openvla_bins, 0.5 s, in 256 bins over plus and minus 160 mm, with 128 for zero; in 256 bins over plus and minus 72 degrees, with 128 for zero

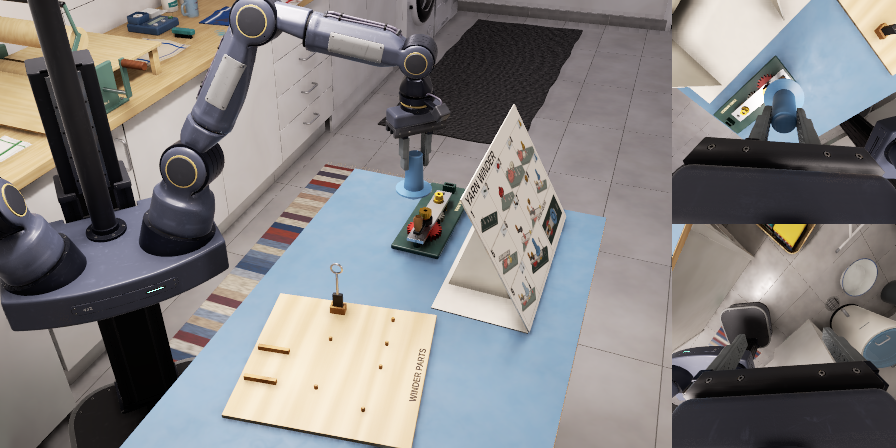R -747 112 942, 4 82 57, -91 26 -32, 110. L 161 -129 1394, 4 82 57, -93 23 -27, 34. Base. Camera 1768, -4 -82 -57

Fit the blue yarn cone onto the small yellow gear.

128 128 128 128 128 128 255 175 108 206 127 112 117 1 128 128 128
